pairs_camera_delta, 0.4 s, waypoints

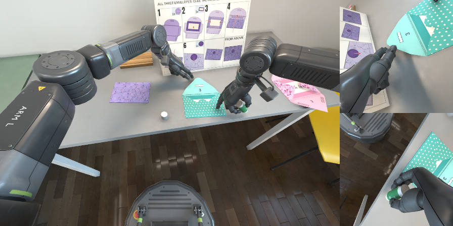R 278 -24 526, 68 34 65, -73 40 56, 16, tips 14 36 125, 24 68 125, 5 68 124, -20 138 105, -36 119 90. L 11 -158 664, -18 56 81, -94 13 -30, 0, tips 56 -104 74, 27 -142 98, 5 -40 64, -10 -37 59, -29 -36 55. Base. Head 0 49. Camera 494, 0 -53 -85

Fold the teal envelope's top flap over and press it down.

R: position x=+1 y=+2 z=+2 rotation rx=-0.6 ry=+0.5 rz=-0.6 grip=-15 thumb thumb_x=+2 thumb_y=+20 thumb_z=-7 index index_x=-2 index_y=-10 index_z=-4 middle middle_x=+1 middle_y=-9 middle_z=-3 ring ring_x=+1 ring_y=+1 ring_z=-1 little little_x=+0 little_y=+0 little_z=+0 | L: position x=+10 y=+13 z=+6 rotation rx=+0.2 ry=-0.1 rz=-0.2 grip=+1 thumb thumb_x=+1 thumb_y=+1 thumb_z=+0 index index_x=+0 index_y=-1 index_z=-1 middle middle_x=+0 middle_y=+0 middle_z=+0 ring ring_x=+0 ring_y=+1 ring_z=+0 little little_x=+0 little_y=+0 little_z=+0 | base forward=+0 left=+0 turn_left=+0.0
